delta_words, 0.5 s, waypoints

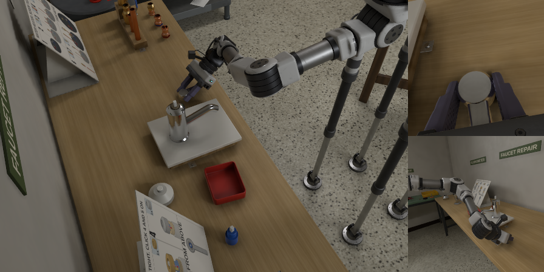R -118 1050 1047, -68 61 -41, -52 0 86, 41. Base. Camera 1068, -3 78 63, 100 4 0

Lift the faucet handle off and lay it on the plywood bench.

R right 0 tipaway 0 open 21 B500500500
